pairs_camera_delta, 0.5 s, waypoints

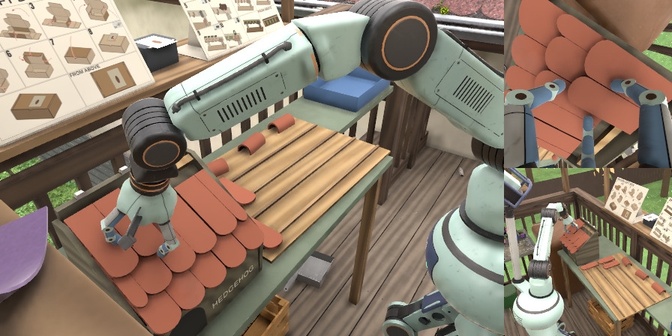R -195 120 697, -25 66 71, -75 -60 29, 77, tips 0 -46 146, 40 23 147, -41 23 147. Base. Camera 728, -4 -82 -57

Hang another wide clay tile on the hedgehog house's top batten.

position x=+59 y=-54 z=+15 rotation rx=-1.5 ry=+1.1 rz=-1.2 grip=+1 thumb thumb_x=+0 thumb_y=+0 thumb_z=+1 index index_x=+0 index_y=+0 index_z=+0 middle middle_x=-1 middle_y=+0 middle_z=+0 | base forward=+0 left=+0 turn_left=+0.0
